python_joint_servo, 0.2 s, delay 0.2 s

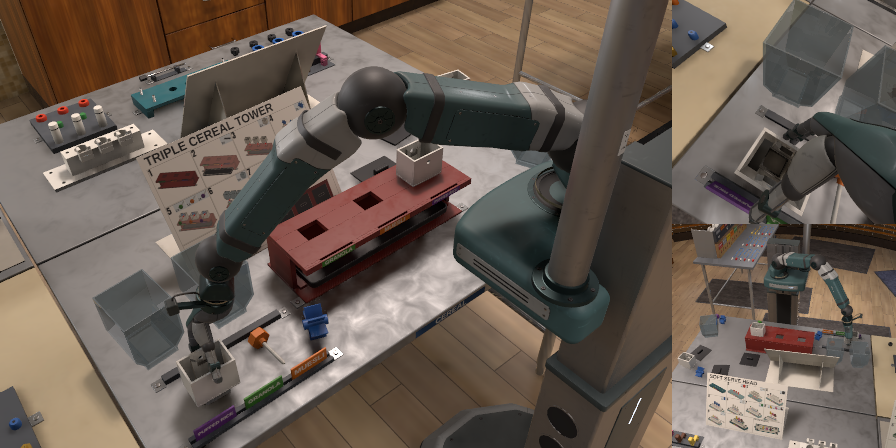R joints -61 66 74 26 71, 351 575 869, -51 28 -82, 84 -3 -54, 96, tips 15 -11 124, 21 102 125, 4 104 126. Torso joints 763. Base. Camera -360 781 1811, 61 -43 -66, -61 -79 -4
arm.servo_j([-1.060, 1.157, 1.298, 0.450, 1.242])
arm.gripper.move(0.096)
arm.move_thumb(0.015, -0.011, 0.124)
arm.move_index(0.021, 0.102, 0.125)
arm.move_middle(0.004, 0.104, 0.126)
torso.move(0.763)
base.move(0.000, 0.000, 0.000)

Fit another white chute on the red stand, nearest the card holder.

arm.gripper.move(0.084)
arm.move_thumb(0.015, -0.002, 0.125)
arm.move_index(0.021, 0.099, 0.125)
arm.move_middle(0.004, 0.097, 0.125)
